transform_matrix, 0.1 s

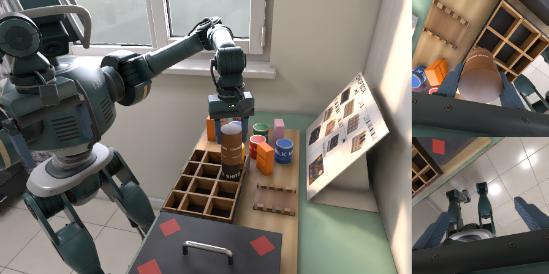R 314 -161 342, 0 0 -100, 0 -100 0, 110. L 479 194 223, 1 0 -100, -75 -66 -1, 56. Base. Camera 832 -353 638, -53 66 -53, 80 60 -5
right matrix: 1.000 0.000 0.000 0.314 0.000 -1.000 -0.001 -0.161 0.000 0.001 -1.000 0.342; gripper: 0.110
left matrix: 0.657 -0.754 0.008 0.479 -0.754 -0.657 0.005 0.194 0.002 -0.009 -1.000 0.223; gripper: 0.056
base: 0.000 0.000 0.000

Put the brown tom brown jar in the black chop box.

right matrix: 1.000 0.000 0.000 0.314 0.000 -1.000 0.000 -0.161 0.000 0.000 -1.000 0.342
left matrix: 0.657 -0.754 0.010 0.479 -0.754 -0.657 0.000 0.169 0.007 -0.007 -1.000 0.205; gripper: 0.046
